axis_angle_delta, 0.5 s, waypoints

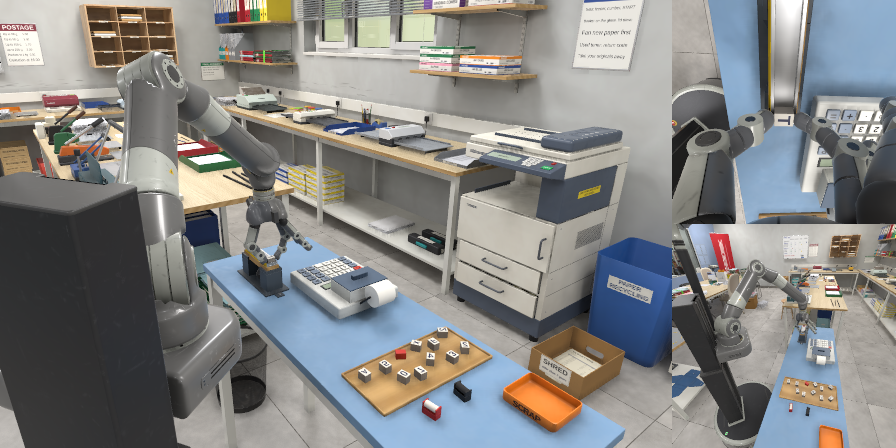R 632 107 114, 4 -2 -100, 82 -57 5, 22, tips 0 -24 176, 30 112 166, 0 22 178, -30 112 167. Base. Camera -474 -505 694, 87 32 -36, 35 -94 0

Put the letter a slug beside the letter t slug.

position: -0.4 -1.8 3.7; rotation: 0.04 0.02 -1.00 4.0; gripper: 3.1; thumb: 0.0 -0.4 0.0; index: 0.0 0.9 -0.6; middle: 0.0 0.4 0.0; ring: 0.0 0.9 -0.8
base: 0.0 0.0 0.0
